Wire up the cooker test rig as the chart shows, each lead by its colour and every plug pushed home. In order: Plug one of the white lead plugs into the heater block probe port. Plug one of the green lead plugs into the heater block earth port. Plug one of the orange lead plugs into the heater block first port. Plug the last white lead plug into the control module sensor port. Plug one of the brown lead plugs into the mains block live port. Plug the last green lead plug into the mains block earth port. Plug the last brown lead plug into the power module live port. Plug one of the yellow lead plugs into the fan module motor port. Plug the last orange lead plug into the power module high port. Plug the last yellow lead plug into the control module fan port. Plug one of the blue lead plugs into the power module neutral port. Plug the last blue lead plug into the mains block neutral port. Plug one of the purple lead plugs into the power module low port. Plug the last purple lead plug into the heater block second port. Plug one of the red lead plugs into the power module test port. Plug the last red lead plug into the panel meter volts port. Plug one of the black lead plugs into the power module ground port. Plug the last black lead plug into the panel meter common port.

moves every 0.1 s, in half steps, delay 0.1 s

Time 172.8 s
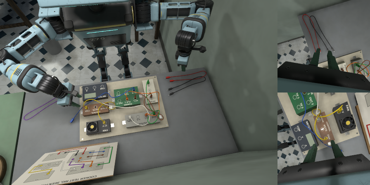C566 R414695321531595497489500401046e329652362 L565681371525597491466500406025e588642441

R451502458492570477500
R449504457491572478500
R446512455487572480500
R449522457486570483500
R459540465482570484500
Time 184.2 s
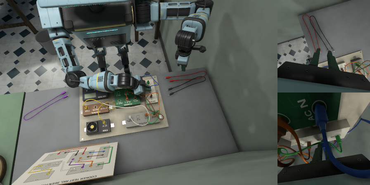C566 R518716354570570511484500599011e404696360 L564681371525596491466500406025e588642441

R500524500
R500528500
R500530500
R500526500
R498530499
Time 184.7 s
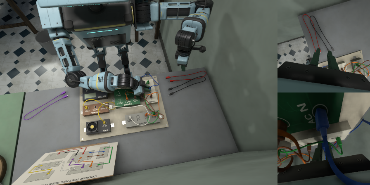C566 R518718354571569511484500599011e404697361 L564681371525596491466500406025e588642441

R502502500500500500500
hold
hold
hold
hold
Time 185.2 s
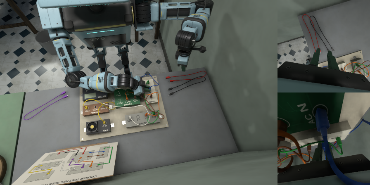C566 R518718354571569512484500599011e404697361 L564681371525596491466500406025e588643441

R502502500500500500514
hold
hold
hold
hold
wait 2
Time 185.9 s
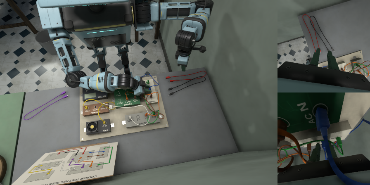C566 R518718354571569511484500599025e404697361 L565681371525597491466500406025e588642441

R494490499
R483476498
R468450493
R453426491
R445412493499492502500
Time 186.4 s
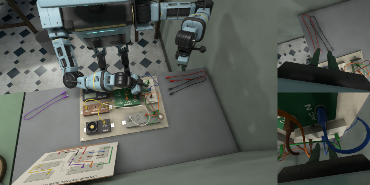C566 R511708353571569511484501599025e399694357 L565681371525597491466500406025e588642441

R441410495498480509521
R427432497496464517500
R403466498491448525500
R387492500489436529500
R382502497484432528500
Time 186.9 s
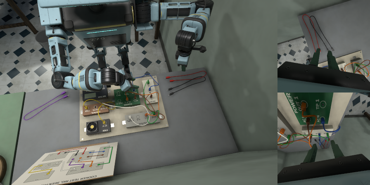C566 R489694352551581529449501586046e391681349 L564681371525597491466500406025e588642441

R386504496480430527500
R390504495477430524500
R396504494474430521500e455434482
R397504490472430519500e442414481
R400502487468432514500e438416488
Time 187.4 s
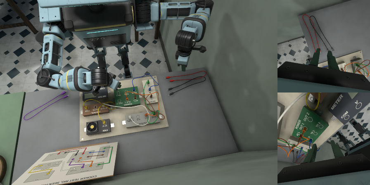C566 R460695351513595528408501539046e379666345 L565681371525597491466500406025e588642441

R405504488467432510500e436430497
R408500487466432506500e431442504
R412500486467432502500e427466511
R417500487468432497500e414486518
R419500487470434493500
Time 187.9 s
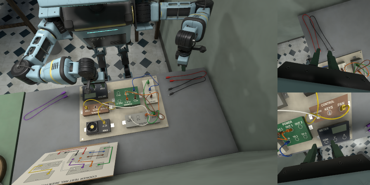C566 R436695347501600501403501476046e359654347 L565681371525597491466500406025e588642441

R419500487471434489500
R421498488472432484500
R422498492473432482500
R424498493476432479500
R426500493480436476500
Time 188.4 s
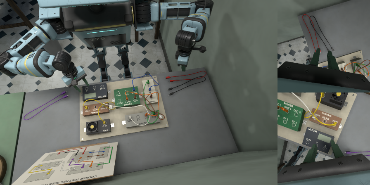C566 R415695344523596482435501424046e327657364 L564681371525597491466500406025e588643441

R431500494484440475500
R434502497488442476500
R438508500491446478500
R440514500492448477500
R440520500496450476500
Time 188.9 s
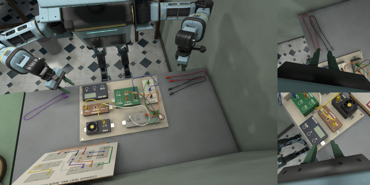C566 R397696343551586491482501402046e306656392 L564681371525597491466500406025e588643441

R441530502498450474500
R441536504500450475500
R442550506502446475500
R442564508506442474500
R450574508509444475500
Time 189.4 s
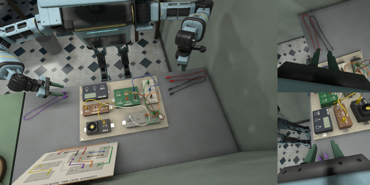C566 R381708344567570522530501405046e304658397 L564681371525597491466500406025e588643441

R463578509507452478500
R477570508505468486500
R491556504503486495500
R496536501
hold
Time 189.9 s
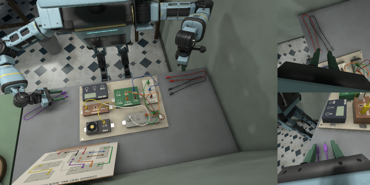C566 R376724346567561542552500415046e308667390 L564681371525597491466500406025e588643441

R500502500
hold
R500500500498500500479
R501502498
R504506499
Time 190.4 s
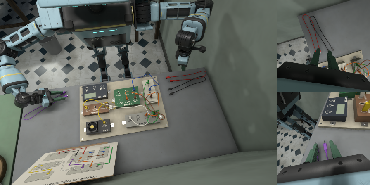C566 R376725345567562541552500415025e308667390 L564681371525596491466500406025e588643441

R504510499500502500500
R502512500
R502512500500502500500
R502512500
R500510500500502500500
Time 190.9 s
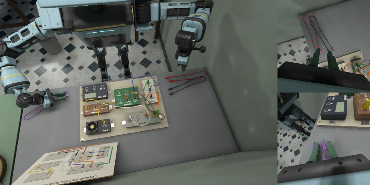C566 R376728345568562540551500414025e308668390 L564681371525596491466500406025e588643441

R500510500
R500510500
R500510500
R500510500
R500510500
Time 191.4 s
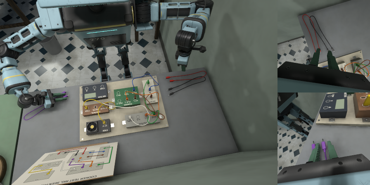C566 R376730345568562539550500414025e309669390 L564681371525596491466500406025e588642441

R500500500
hold
hold
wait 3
R500500500500500500475
hold
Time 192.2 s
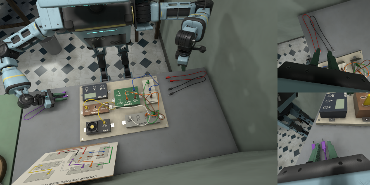C566 R376730345568562540551500414025e309669390 L564681371525597491466500406025e588643441

hold
hold
hold
hold
R500496500
R500482500
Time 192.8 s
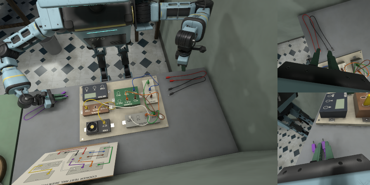C566 R376730345568562540550500414011e309669390 L564681371525597491466500406025e588643441

R500466500
R500450500
R500446500
R500464500
hold
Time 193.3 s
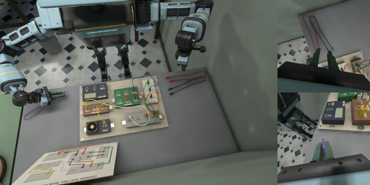C566 R376719345568562539550500414011e307665391 L565681371525596491466500406025e588642441

R500498500502500500500
hold
R504496499498498500500
R518478498488492503500
R536456497477484508500
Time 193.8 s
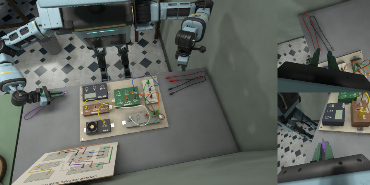C566 R378717345567563539553498415011e307665391 L564681371525596491466500406025e588643441

R554440495468478512500
R567432494460472514500
R572438493456468513500
R576450492456468513500e531492447
R582466491456468513500
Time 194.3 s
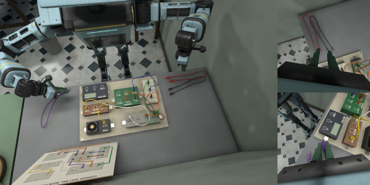C566 R395701344549583527574478436011e312662382 L564681371525596491466500406025e588643441

R584478490454468515500
R584488488454468515500
R584496488454468513500
R586500490456468513500
R586500488456470513500e577492436
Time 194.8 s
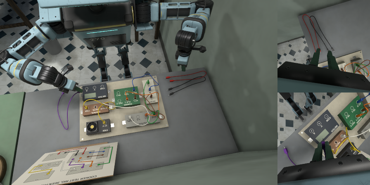C566 R418698341532595501591469473011e328663364 L564681371525596491466500406025e588643441

R586500488454470515500
R588498489454468515500
R592498488454468513500
R594498488454468513500
R598498489454468515500
